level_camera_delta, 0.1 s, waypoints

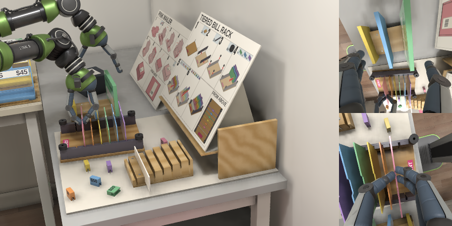R -291 596 1312, -4 95 -31, -99 -8 -13, 0, tips 0 -7 144, 12 6 146, -12 7 146. L -271 526 1559, 0 100 0, 100 0 1, 126, tips 0 75 145, 12 -74 146, -12 -74 147. Base. Camera 691, -2 41 91, 100 5 0

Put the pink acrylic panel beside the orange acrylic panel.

R500501498500499499500t500515493i500484492m500484492 L501499500499501500500t500500500i500500500m500500500 B500500500
